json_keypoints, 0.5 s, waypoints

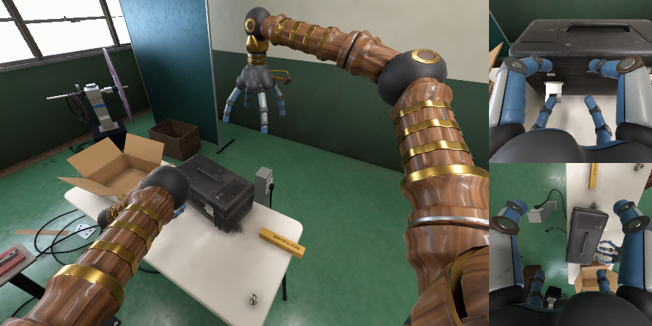R 803 -235 507, 0 0 -100, 0 100 0, 195, tips 0 -110 179, 109 0 179, 0 109 179, -109 0 179. L 838 120 131, 56 -75 -34, -42 -62 66, 101, tips 0 60 179, 60 0 179, 0 -60 179, -60 0 179. Camera 123 -22 845, 76 -19 -62, -25 -97 0
{"right": {"points": [803.5, -235.3, 627.2, 803.4, -342.9, 507.0, 803.1, -127.5, 507.3], "thumb": [0.0, -109.6, 178.9], "index": [109.4, 0.0, 179.0], "middle": [0.0, 109.4, 179.0], "ring": [-109.4, 0.0, 179.0]}, "left": {"points": [770.5, 210.7, 172.0, 812.3, 83.0, 171.3, 863.4, 157.5, 90.9], "thumb": [0.0, 60.2, 178.7], "index": [59.6, 0.0, 179.1], "middle": [-0.2, -60.3, 179.1], "ring": [-59.6, 0.0, 179.1]}}

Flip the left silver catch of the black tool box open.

{"right": {"points": [803.3, -235.1, 626.9, 803.1, -342.6, 506.8, 802.9, -127.2, 507.1]}, "left": {"points": [760.5, 210.9, 183.6, 802.6, 83.3, 182.2, 853.6, 158.4, 102.1], "thumb": [0.0, 59.9, 179.2], "index": [60.0, 0.0, 179.1], "middle": [-0.6, -60.2, 179.3], "ring": [-60.0, 0.0, 179.1]}}
